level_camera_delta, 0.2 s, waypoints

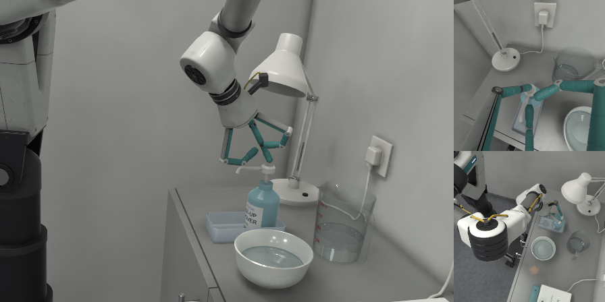R 127 314 990, 53 73 44, 17 41 -89, 8, tips 0 0 200, 13 8 146, -14 8 146. Camera 498, 3 30 95, 99 -11 0

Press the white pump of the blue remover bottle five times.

R500511500500500500501t500499500i500500500m500500500
